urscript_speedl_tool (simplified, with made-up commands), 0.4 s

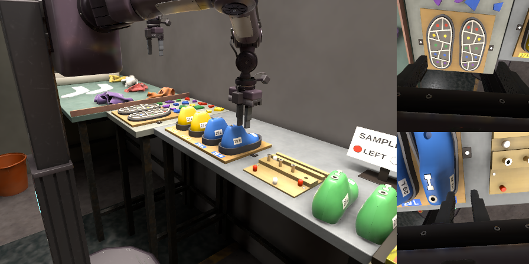R 153 298 875, 0 100 0, 60 0 -80, 24. L -220 102 1428, 0 100 0, 59 0 -81, 110. Base. Camera 430, 0 35 94, 100 0 0

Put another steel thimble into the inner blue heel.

right: speedl(in_tool([0.038, 0.230, 0.049, 0.00, 0.00, 0.00]), a=5)
right: rq_move(190)
left: speedl(in_tool([0.001, 0.003, -0.001, 0.00, 0.00, 0.00]), a=5)
left: rq_move(0)
set_base([0.000, 0.000, 0.000])
